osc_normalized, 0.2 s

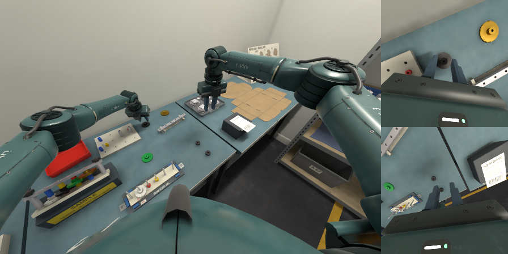R 583 -128 202, 0 -1 -100, 29 -96 1, 26. L 705 232 46, 39 0 -92, 0 -100 0, 33. Base. Camera 111 -6 543, 71 -5 -70, -7 -100 0

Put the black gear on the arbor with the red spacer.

[0.000, 0.000, 0.000, 0.000, 0.000, 0.000, 0.53, -0.006, -0.002, -0.014, 0.000, 0.000, 0.000, 0.39, 0.000, 0.000, 0.000]
